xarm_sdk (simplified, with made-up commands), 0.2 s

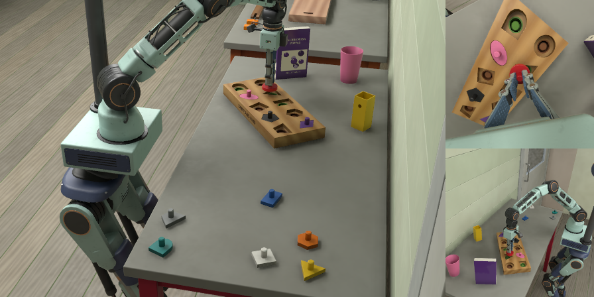R 394 474 1005, 0 -1 -100, 10 100 -1, 14. Base. Camera 677 -1547 1949, -19 84 -52, 98 22 1
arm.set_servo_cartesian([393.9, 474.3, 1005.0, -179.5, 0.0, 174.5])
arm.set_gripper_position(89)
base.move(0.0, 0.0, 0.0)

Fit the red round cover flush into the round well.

arm.set_servo_cartesian([369.2, 525.5, 1004.0, -179.9, 0.1, 174.5])
arm.set_gripper_position(66)
base.move(-0.2, 0.0, 0.0)
